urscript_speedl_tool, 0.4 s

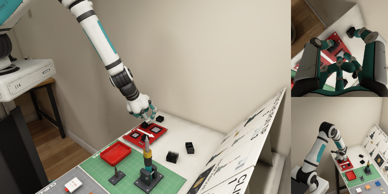R -13 441 713, 35 89 28, 75 -9 -65, 37, tips 0 -38 148, 66 -21 147, 12 16 147, -12 16 147, 20 7 93. Base. Camera 1324, -2 42 91, 100 5 0

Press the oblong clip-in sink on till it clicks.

speedl(in_tool([-0.025, -0.015, 0.047, 0.16, 0.00, 0.08]), a=5)
rq_move(202)
set_thumb([0.000, 0.005, 0.001])
set_index([0.000, 0.000, 0.000])
set_middle([0.000, 0.000, 0.000])
set_ring([0.000, 0.000, 0.000])
set_little([0.000, 0.000, 0.000])
set_base([0.000, 0.000, 0.000])
